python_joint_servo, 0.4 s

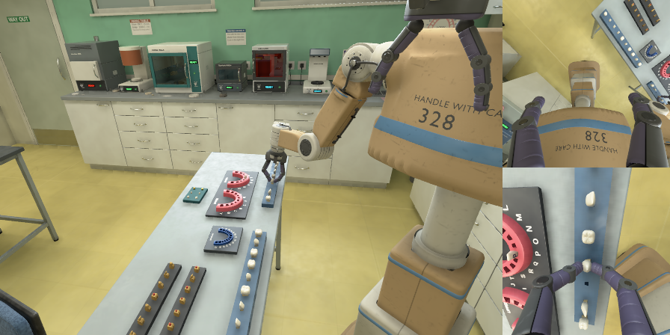R joints 6 19 101 74 39 -85 91, -22 -670 41, 9 -11 -99, -62 77 -14, 8, tips 0 -12 145, 0 13 146. L joints 164 -18 -125 75 -21 81 -54, 281 -43 576, 0 0 -100, 0 -100 0, 126, tips 0 75 146, 0 -74 147. Torso joints 697. Base. Camera 749 117 679, -56 -68 -46, -76 65 -3
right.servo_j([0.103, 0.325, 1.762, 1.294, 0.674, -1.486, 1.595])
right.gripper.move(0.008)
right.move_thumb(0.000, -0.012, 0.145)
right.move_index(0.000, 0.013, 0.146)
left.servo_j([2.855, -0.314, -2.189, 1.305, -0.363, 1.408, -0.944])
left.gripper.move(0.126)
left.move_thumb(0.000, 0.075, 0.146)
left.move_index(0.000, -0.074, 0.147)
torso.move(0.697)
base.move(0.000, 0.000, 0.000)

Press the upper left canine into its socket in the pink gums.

right.servo_j([0.062, 0.311, 1.687, 1.371, 0.716, -1.580, 1.606])
right.gripper.move(0.000)
right.move_thumb(0.000, 0.014, 0.130)
right.move_index(0.000, -0.026, 0.121)
left.servo_j([2.856, -0.313, -2.189, 1.306, -0.363, 1.408, -0.944])
